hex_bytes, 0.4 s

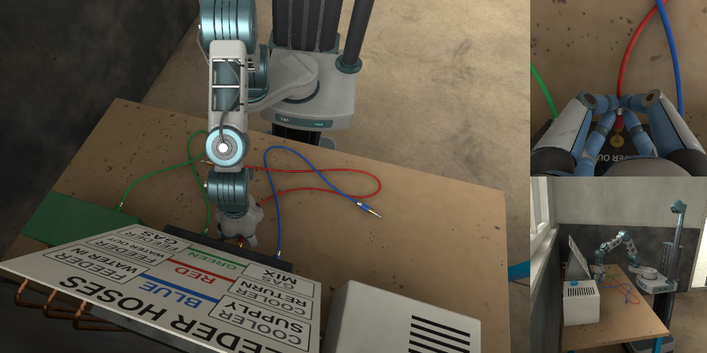R -88 771 252, 0 100 0, 51 0 -86, 14, tips 0 -12 158, 14 0 157, 0 21 157, -19 0 155. Base. Camera 830, -4 88 47, 100 4 0

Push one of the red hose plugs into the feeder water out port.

7C583B80680180287EFF2800800800800800800800800800800800800800800800
